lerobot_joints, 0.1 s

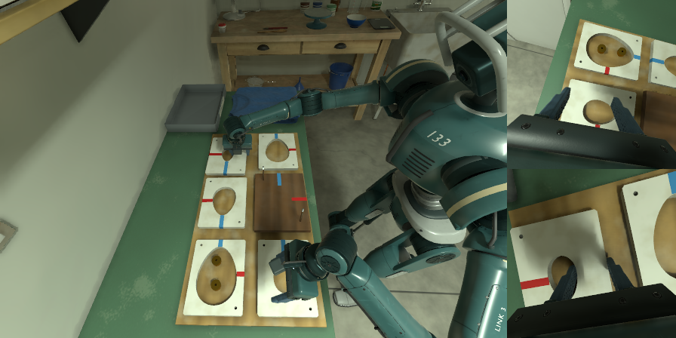R joints 71 14 -66 45 -134 99 116, 615 -236 32, -1 -34 -94, -100 0 1, 54. L joints 38 55 -27 120 -128 94 39, 487 298 135, 49 0 -87, 0 -100 0, 75. Torso joints 430. Base. Camera 516 463 749, 4 -64 -76, -100 -2 -4
{"right_j1.pos": 71.4, "right_j2.pos": 14.2, "right_j3.pos": -66.2, "right_j4.pos": 45.4, "right_j5.pos": -133.6, "right_j6.pos": 99.5, "right_j7.pos": 115.8, "right_grip.pos": 49, "left_j1.pos": 38.0, "left_j2.pos": 54.7, "left_j3.pos": -27.4, "left_j4.pos": 119.5, "left_j5.pos": -128.2, "left_j6.pos": 94.1, "left_j7.pos": 39.1, "left_grip.pos": 68, "t1.pos": 429.9, "forward.pos": 0.0, "left.pos": 0.0, "turn_left.pos": 0.0}

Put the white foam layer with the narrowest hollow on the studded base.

{"right_j1.pos": 72.8, "right_j2.pos": 15.1, "right_j3.pos": -65.8, "right_j4.pos": 47.9, "right_j5.pos": -132.9, "right_j6.pos": 102.1, "right_j7.pos": 116.1, "right_grip.pos": 40, "left_j1.pos": 37.9, "left_j2.pos": 54.7, "left_j3.pos": -27.4, "left_j4.pos": 119.6, "left_j5.pos": -128.2, "left_j6.pos": 94.1, "left_j7.pos": 39.1, "left_grip.pos": 68, "t1.pos": 429.9, "forward.pos": -0.1, "left.pos": 0.1, "turn_left.pos": 0.0}
